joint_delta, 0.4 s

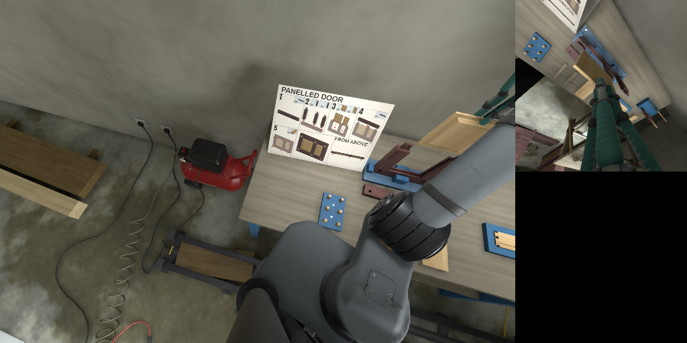R joints -5 18 38 50 -38 114 -158, 636 -78 1235, -2 0 -100, 95 31 -2, 12. Torso joints 903. Base. Camera -11 203 1713, 33 23 -91, 57 -82 0

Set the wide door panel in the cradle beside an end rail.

R509510521512536476494488
